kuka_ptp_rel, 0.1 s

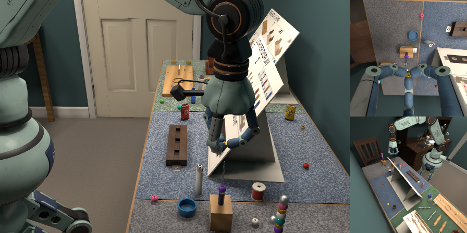R joints 48 34 74 8 66 -90, 387 -430 188, 0 1 -100, 77 63 1, 9, tips 0 -13 132, 11 6 132, -11 6 132. Torso joints 248. Base. Camera 112 -912 548, 30 83 -47, 94 -34 0

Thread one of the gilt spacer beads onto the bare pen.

PTP_REL {A1 0.00, A2 0.35, A3 0.01, A4 0.03, A5 -0.35, A6 -0.06}
GRIP(0.0)
